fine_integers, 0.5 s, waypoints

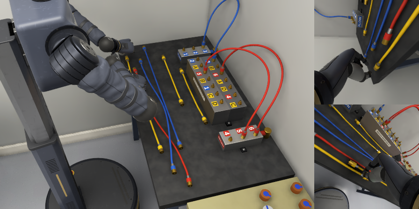R 344 57 896, -3 -9 -100, 98 -18 -1, 0, tips 15 42 124, 17 51 126, 7 44 66, -10 42 59, -21 41 53. L 402 374 902, 13 66 -74, -98 18 0, 10, tips 15 -29 124, 15 -64 125, 7 -44 74, -10 -40 66, -21 -39 60. Base. Camera 8 -914 1888, 28 63 -72, 91 -41 0
34414,5745,89583,23785,19758,-1210,0,1472,4160,12429,1706,5140,12566,672,4444,6600,-979,4210,5869,-2142,4061,5339,40154,37414,90199,-16017,19261,6122,1011,1453,-2890,12420,1541,-6450,12515,658,-4352,7442,-974,-4001,6580,-2107,-3891,5972,0,0,0

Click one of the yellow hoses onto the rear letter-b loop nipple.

34531,5999,89906,24056,19907,-396,0,1566,4541,12242,1795,4683,12347,672,4444,6396,-1033,4236,5737,-2130,4108,5176,39817,35513,89927,-16013,19258,6138,1046,1464,-2949,12424,1487,-6520,12525,653,-4339,7395,-984,-4028,6526,-2083,-3883,5977,1,1,0
